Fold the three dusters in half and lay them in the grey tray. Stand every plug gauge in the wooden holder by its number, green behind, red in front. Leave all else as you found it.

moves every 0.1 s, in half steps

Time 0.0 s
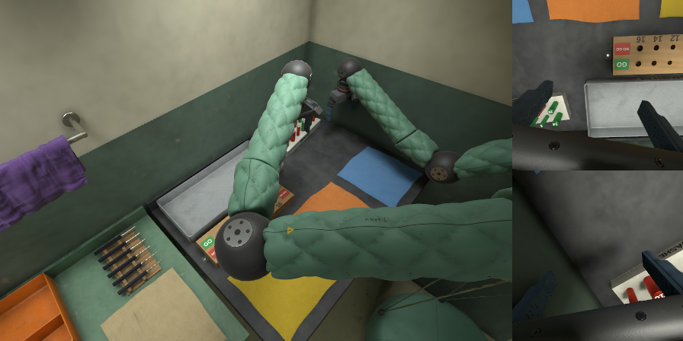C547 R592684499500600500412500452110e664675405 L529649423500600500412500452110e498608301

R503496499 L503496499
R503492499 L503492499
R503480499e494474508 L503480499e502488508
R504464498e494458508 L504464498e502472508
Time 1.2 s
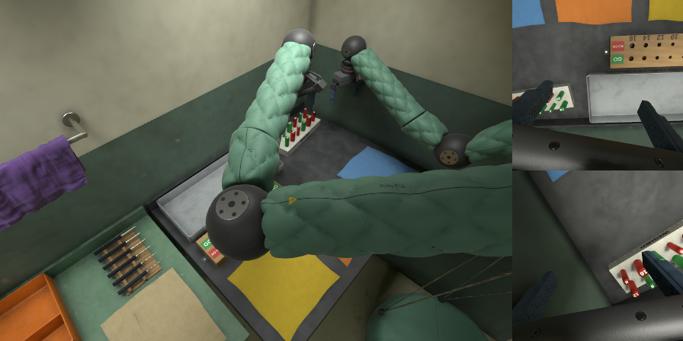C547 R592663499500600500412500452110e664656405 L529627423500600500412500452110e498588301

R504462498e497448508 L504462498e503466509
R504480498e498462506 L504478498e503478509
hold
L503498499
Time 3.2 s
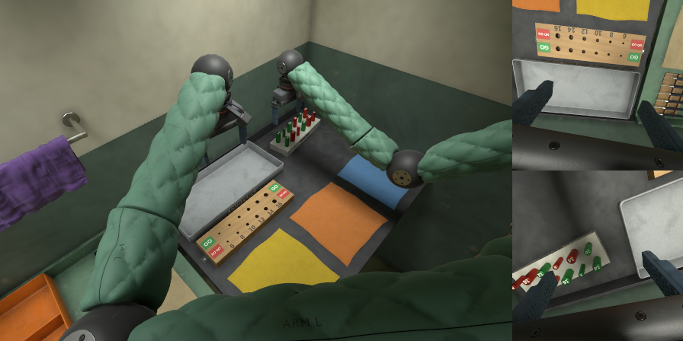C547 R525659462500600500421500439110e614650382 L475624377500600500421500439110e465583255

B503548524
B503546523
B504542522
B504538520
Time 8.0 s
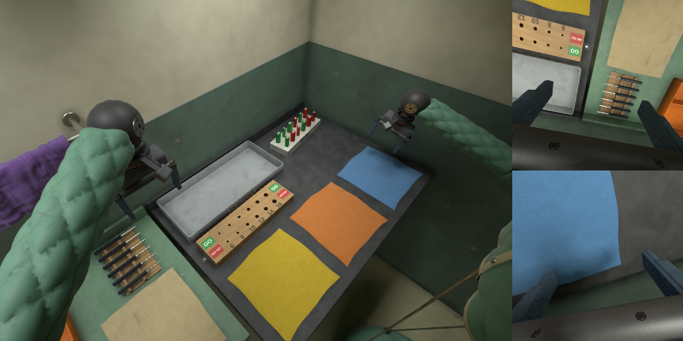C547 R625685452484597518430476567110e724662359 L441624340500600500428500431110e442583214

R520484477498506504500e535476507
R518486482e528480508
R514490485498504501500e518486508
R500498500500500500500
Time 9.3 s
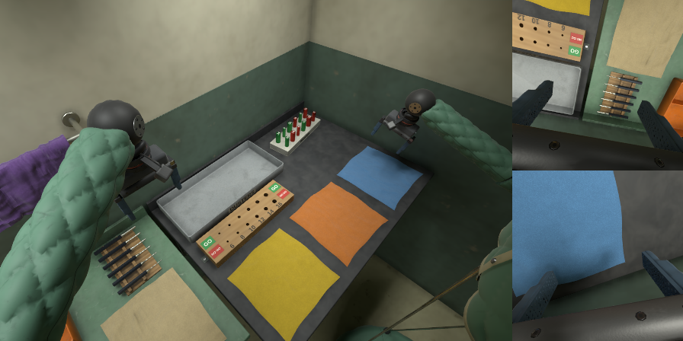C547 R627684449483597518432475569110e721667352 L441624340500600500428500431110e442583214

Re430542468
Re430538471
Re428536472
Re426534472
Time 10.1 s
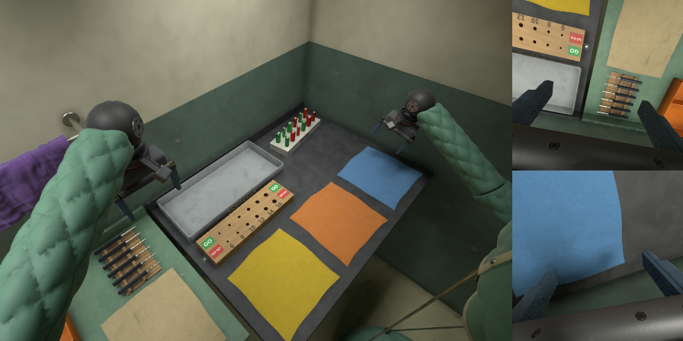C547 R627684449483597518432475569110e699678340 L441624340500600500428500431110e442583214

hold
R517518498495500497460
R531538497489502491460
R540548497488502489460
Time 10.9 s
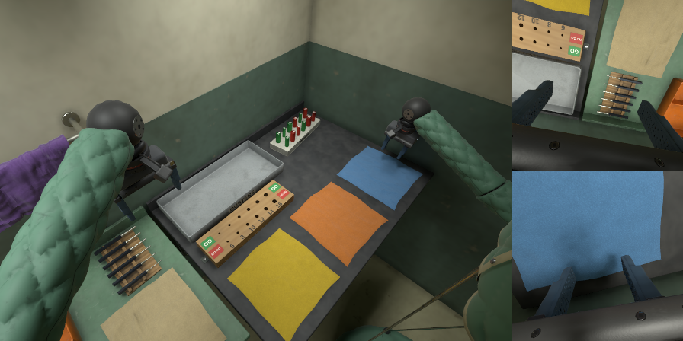C547 R637698449494600506431492572060e703677341 L441624340500600500428500431110e442583214

R537544497488502489500
R524526498493502492500
R510508499
hold
hold
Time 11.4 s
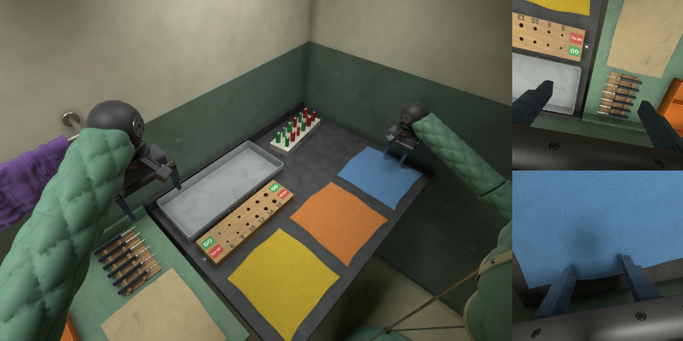C547 R642704448500600500431500573060e704676342 L441624340500600500428500431110e442583214

hold
R502498499
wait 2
L540510521500510500460
L573524542500520500460
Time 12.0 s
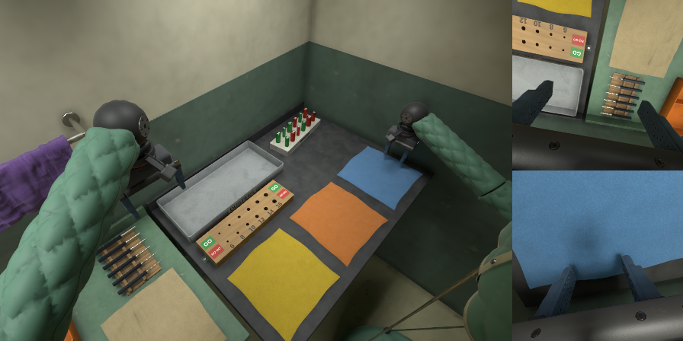C547 R642704448500600500431500573060e704676342 L446626342500600500425500434110e442584215

R503498500 L595532555500524500460
L593530552500524500460
L594530551500524500475
L593532549500524500500e505528570
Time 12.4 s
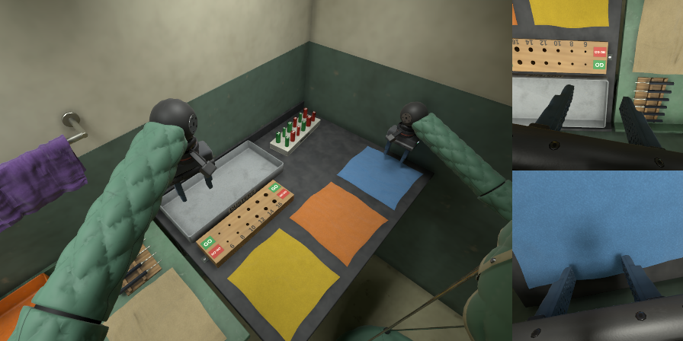C547 R642704448500600500431500573060e704676342 L464632353500600500415500447060e443591228

L593532549500524500500
L593534547500524500500
L590534546500524500500
L590534546502524499500
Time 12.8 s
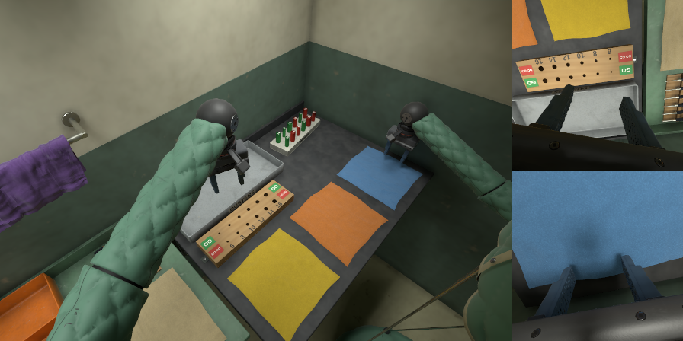C547 R642704448500600500431500573060e704676342 L482640363500600499407500463060e445596242

L590536544503524500500
L592538542501524502500e520530572
L592536542500524500500e523526578
L589536542500524500500
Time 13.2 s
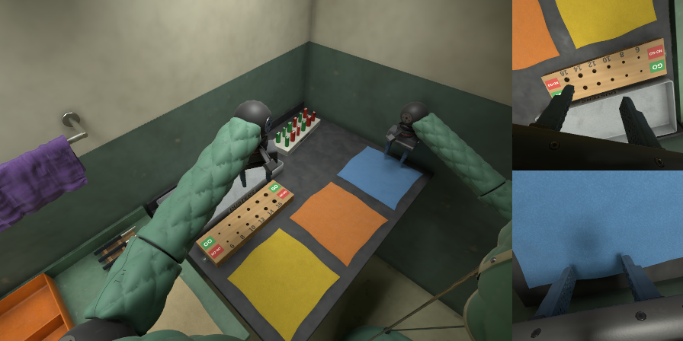C547 R642704448500600500431500573060e704676342 L501648373500600500402500480060e449602257

L592540542502526499500
L588538541502524499500
L592538539500524500500
L589538539500524500500
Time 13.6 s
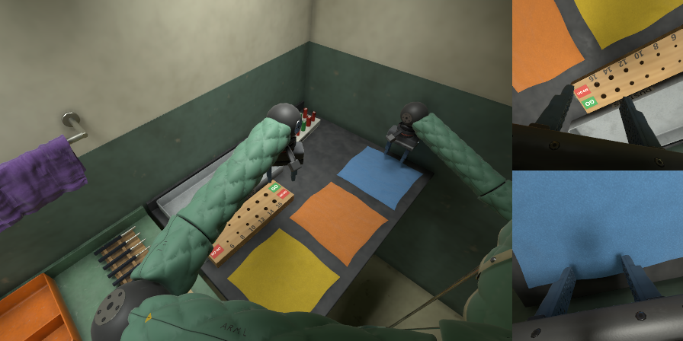C547 R642704449500600500431500573060e704676342 L520657382500600500400500497060e455609272

L589538536500524500500
L587540536502524499500e540522571
L588540535502524499500
L588540535502524499500
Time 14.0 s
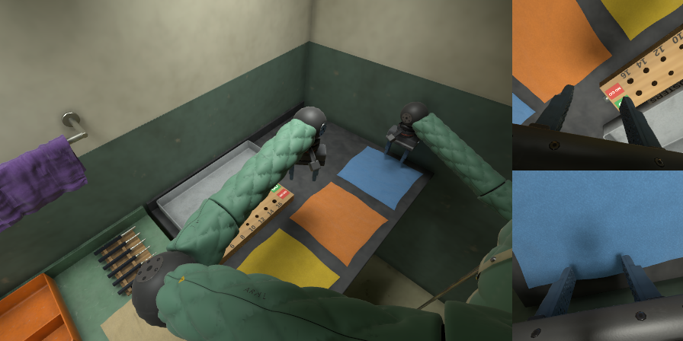C547 R642704449500600500431500573060e704676342 L538665390500600500401500514060e463614286

L591542535500526500500
L591544535500526500500
L591542535503524500500
L590544534503524500500
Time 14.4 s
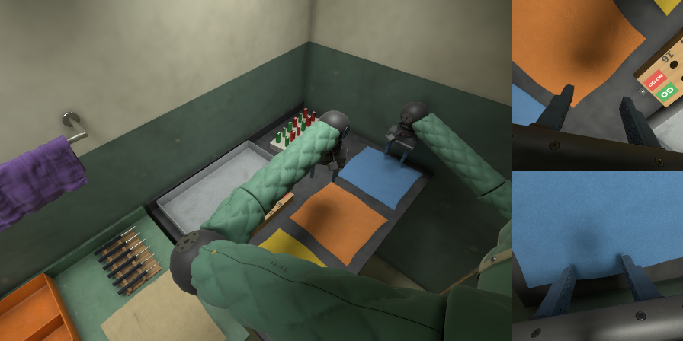C547 R642704449500600500431500573060e704676342 L556675398500600500405500531060e474619299

L590544531500524500500e561516564
L589546529500524500500e562514563
L591546529502526499500
L590548528502526499500
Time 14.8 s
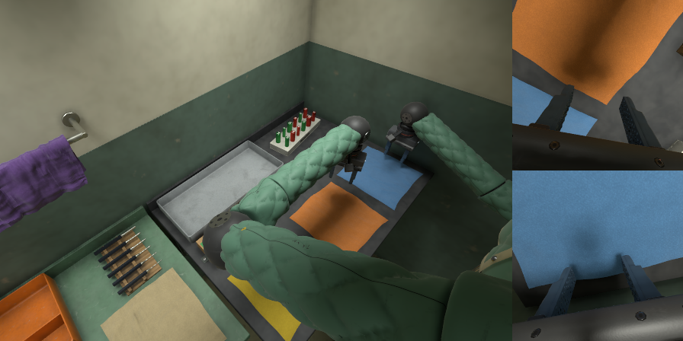C547 R642704449500600500431500573060e704676342 L575685404500600499412500548060e487623312

L587546528500524500500
L590548528500524500500
L589548526503524500500
L590548525503524500500
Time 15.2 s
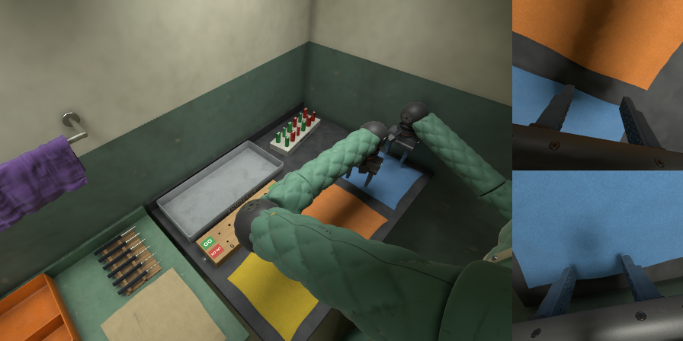C547 R642704449500600500431500573060e704676342 L593696411500600500422500562060e502627322

L589548524500524500500e580510550
L583546523502524499500
L554530514502516499500
L521508503
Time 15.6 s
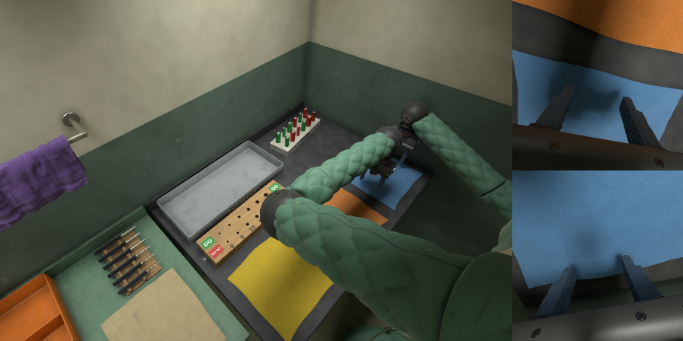C547 R642704449500600500431500573060e704676342 L607704415500600500431500572060e516629330

hold
hold
hold
L500498497
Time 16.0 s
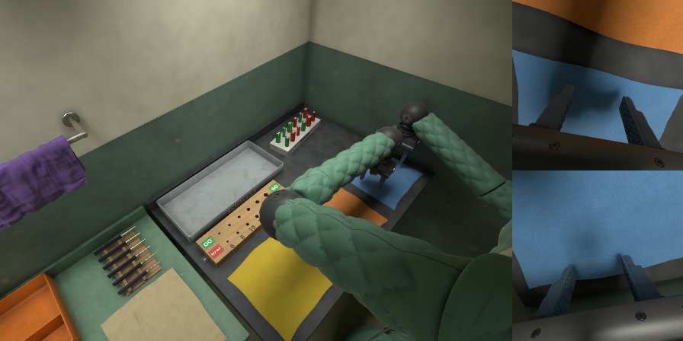C547 R642704448500600500431500573060e704676342 L607704415500600500431500572060e516629330

L500496497
L500496494
hold
hold
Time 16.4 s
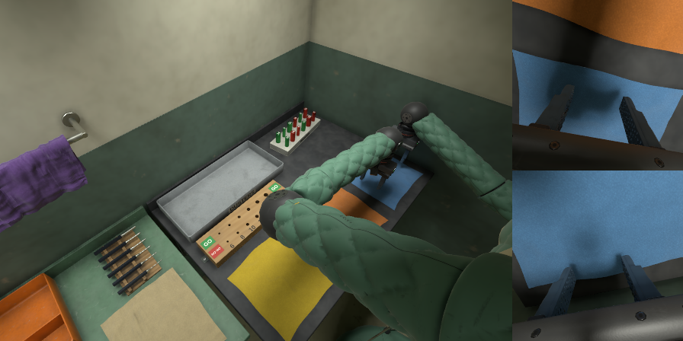C547 R642704449500600500431500573060e704676342 L607704414500600500431500572060e515629330

hold
R499514498 L496514498
R499530498 L493530501
R499534498 L494534500
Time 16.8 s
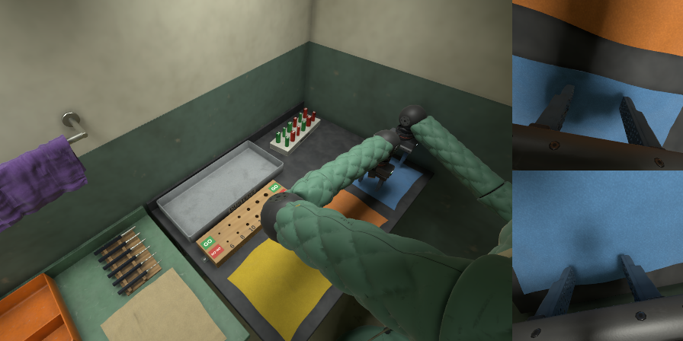C547 R642708449500600500431500573060e704677341 L606708415500600500431500572060e516631329

R500524497 L497524500
R500516497 L499516498
R500510497 L500510497
R500506497 L500506497
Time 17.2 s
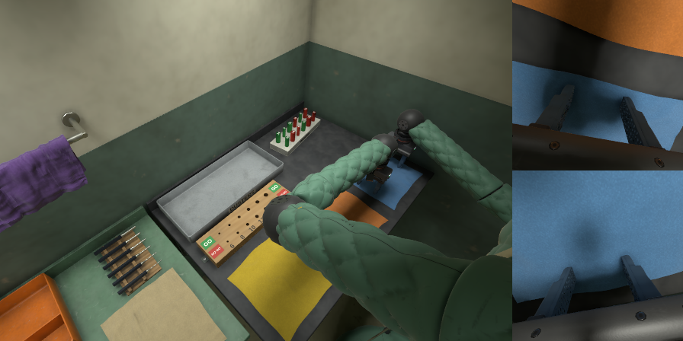C547 R642712449500600500431500573060e704677340 L606712415500600500431500572060e517632328

R500502497 L500504497
R500500497
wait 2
R499500498498500501497 L500500497500500500497
hold
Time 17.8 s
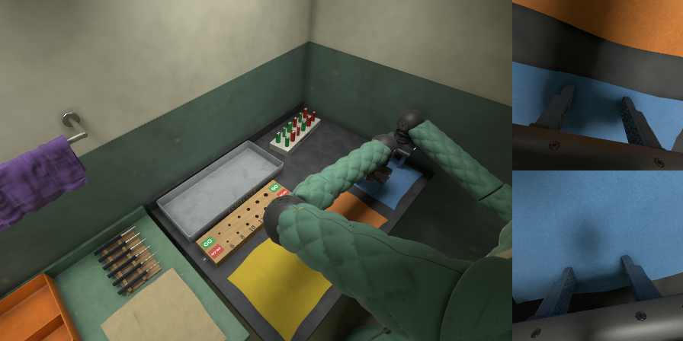C547 R642712449500600500431500572060e703677340 L606712415500600500431500572060e517632328

hold
R500500497 L500500497500500500497
R500500497500500500497
L500500497500500500497
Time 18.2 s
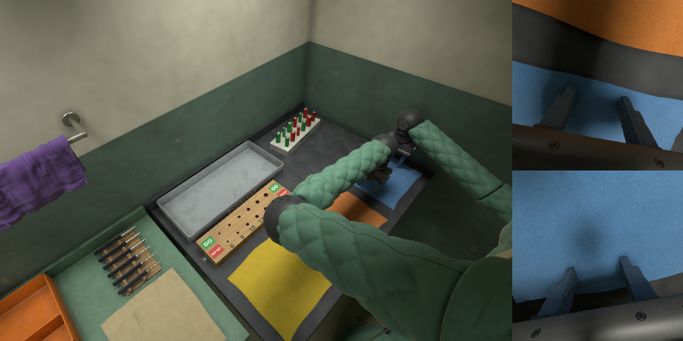C547 R642712449500600500431500573055e703677340 L606712415500600500431500572055e518632328

R500500497500500500497
L500500497500500500497
R500500497500500500497
L500500497500500500497
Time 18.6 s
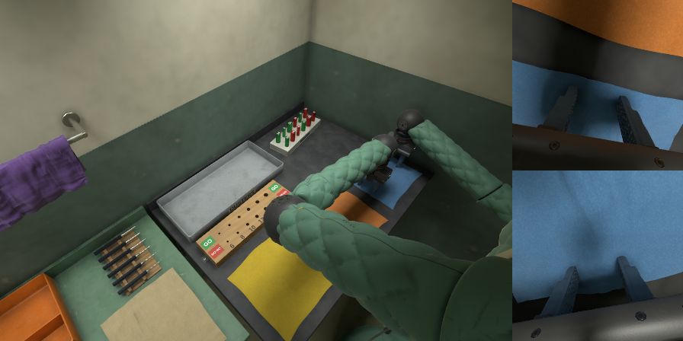C547 R641712449500600500431500573051e703677340 L606712415500600500431500572050e518632328

R500500497500500500497
L500500497500500500497
R500500497500500500497
L500500497500500500497
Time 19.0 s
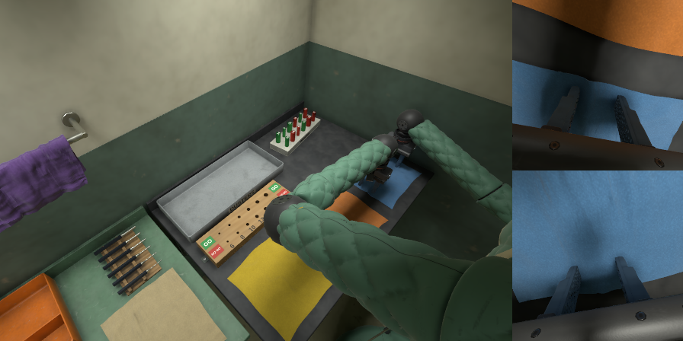C547 R641712449500600500431500573046e703677340 L606712415500600500431500572045e518632328

R500500497500500500497
L500500497502500499497
R500500497500500500497
L500500497500500500497
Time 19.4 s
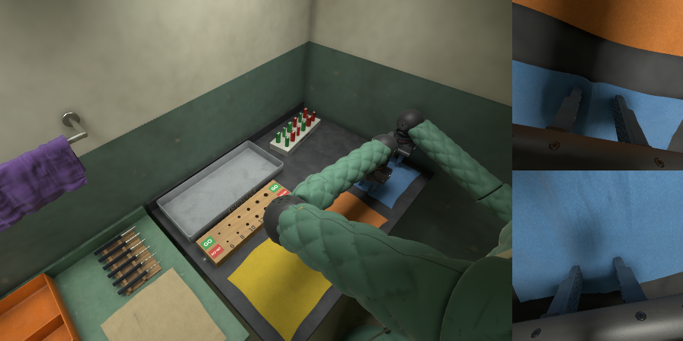C547 R641712449500600500431500573041e703677340 L606712415500600500431500572040e517632328

R500500497500500500497
L500500497500500500497
R500500497501500502497
L500500497500500500497
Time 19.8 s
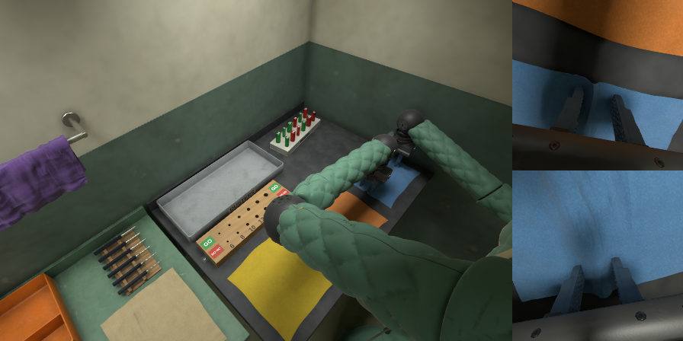C547 R641712449500600500431500573036e703677340 L606712415500600500431500572035e518632328

R500500497500500500497
L500500497500500500497
R500500497500500500497
L499500496500500500497
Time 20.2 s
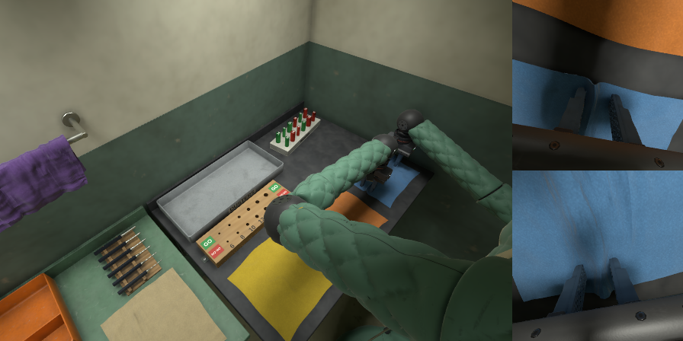C547 R642712449500600500431500573031e703677340 L606712415500600500431500572030e518632329

R500500497500500500497
L500500497500500500497
R500500497500500500497
L500500497502500499497
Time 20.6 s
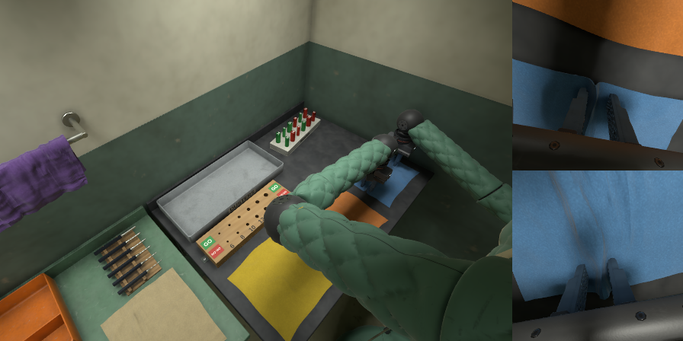C547 R642712449500600500431500573027e703677340 L606712415500600500431500572025e518632329

R500500497501500502497
L499500496500500500497
R500500497500500500497
L500502497500500500497
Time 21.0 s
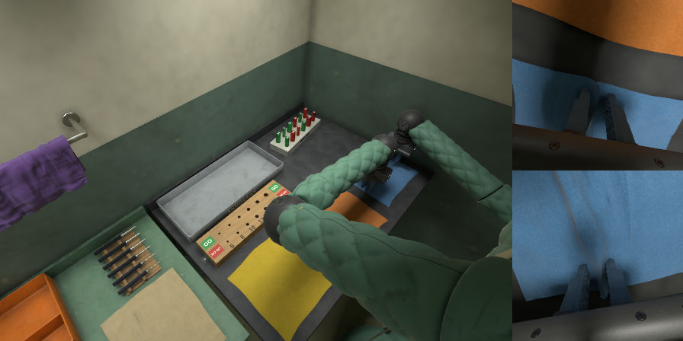C547 R642712449500600500431500573022e703677340 L606712415500600500431500572020e518632328

R499500498500500500497
L500500497500500500497
R500500497500500500497
L500502497500500500497
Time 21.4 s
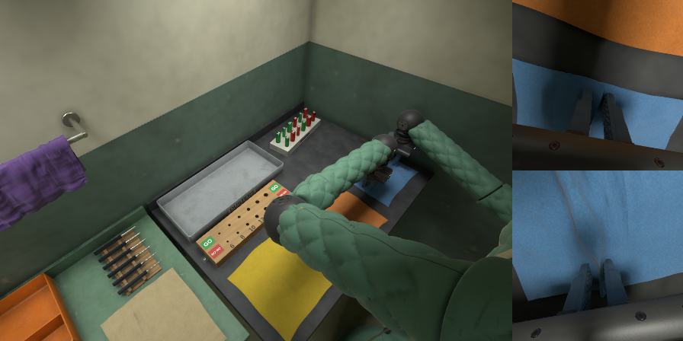C547 R642712449500600500431500573017e703677340 L606712415500600500431500572015e518632328

R502500499501500502497
L499500498500500500497
R500500497500500500497
L499500498500500500497
